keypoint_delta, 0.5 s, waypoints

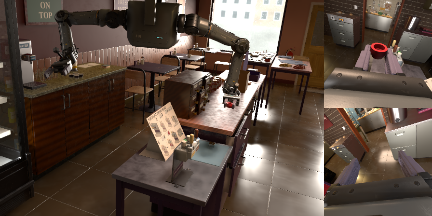R -541 357 1529, -6 24 -97, -97 22 12, 94. L 416 498 1601, -33 7 -94, -94 0 33, 36. Base. Camera 860, 2 32 95, 100 -6 0

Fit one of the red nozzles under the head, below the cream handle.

L500500500504500499495500502 B529499417
